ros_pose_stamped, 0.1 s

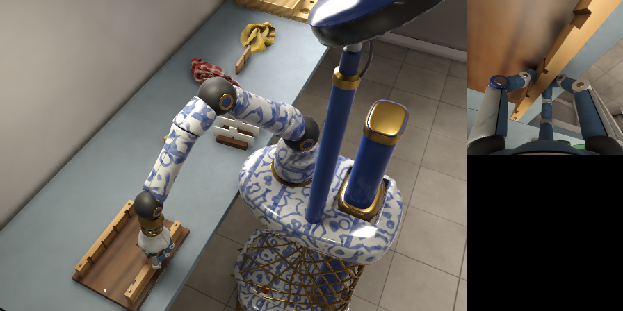R 304 460 57, -1 9 -100, -100 -2 0, 15, tips 0 -24 146, 6 9 143, -7 9 143. Base. Camera -184 900 1232, 30 -58 -76, -89 -46 -1
pose: {position: {x: 0.3036, y: 0.4597, z: 0.0566}, orientation: {x: -0.712, y: 0.701, z: 0.034, w: 0.030}}
gripper: {position: 0.0149}
thumb: {thumb_x: 0.0000, thumb_y: -0.0243, thumb_z: 0.1465}
index: {index_x: 0.0064, index_y: 0.0087, index_z: 0.1426}
middle: {middle_x: -0.0074, middle_y: 0.0086, middle_z: 0.1426}
base: {forward: 0.0000, left: 0.0000, turn_left: 0.000}

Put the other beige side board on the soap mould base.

pose: {position: {x: 0.3040, y: 0.4594, z: 0.0583}, orientation: {x: -0.712, y: 0.701, z: 0.034, w: 0.029}}
gripper: {position: 0.0176}
thumb: {thumb_x: 0.0000, thumb_y: -0.0251, thumb_z: 0.1464}
index: {index_x: 0.0089, index_y: 0.0097, index_z: 0.1426}
middle: {middle_x: -0.0094, middle_y: 0.0096, middle_z: 0.1425}
base: {forward: 0.0000, left: 0.0001, turn_left: 0.000}
